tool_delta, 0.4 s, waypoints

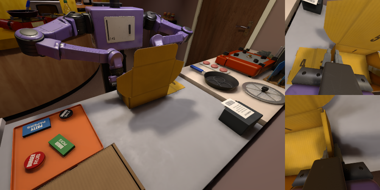R -91 443 548, 21 91 -35, -86 0 -51, 13. L 154 350 660, 28 63 -73, -89 -13 -45, 14. Base. Camera 467, 2 62 79, 100 -4 0

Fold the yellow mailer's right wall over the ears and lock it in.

R524521512500501500491 L518446513474472486500 B500500500
